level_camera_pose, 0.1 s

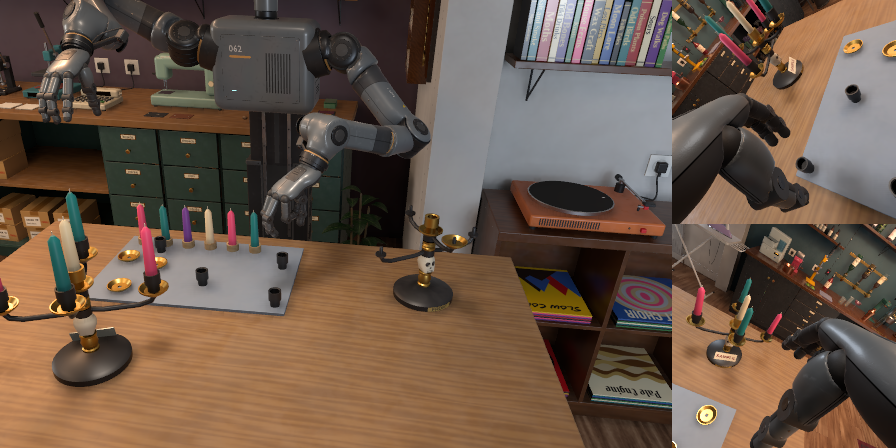R -534 302 1109, 11 98 -16, -18 -14 -97, 96, tips 17 -13 122, 29 106 123, 6 107 125, -18 107 121. L -92 517 1041, -1 100 -3, 74 2 68, 62, tips 17 -7 124, 27 -85 125, 6 -86 125, -13 -40 67. Camera 1557, 2 44 90, 100 -3 0
R366576527511598484482486403096t500500500i500500500m500500500r500500500 L477629510499600497574502568062t500500500i500500500m500500500r500500500

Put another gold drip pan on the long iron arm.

L464632513498600498579503562062
